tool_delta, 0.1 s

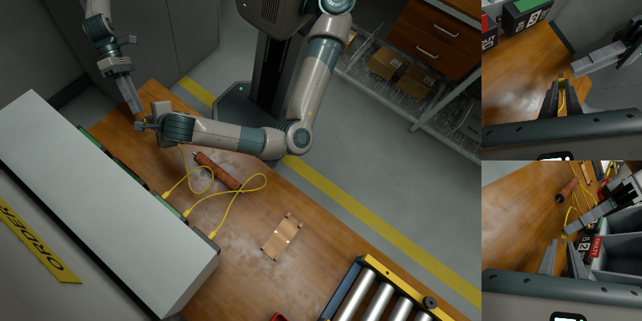R -288 842 546, 39 60 -70, -15 -71 -69, 22. L -245 849 508, -50 71 49, -13 -63 77, 14. Base. Camera 965, 5 91 40, 100 -6 0

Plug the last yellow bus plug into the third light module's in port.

R496499466504491500500 L518493511520510494487
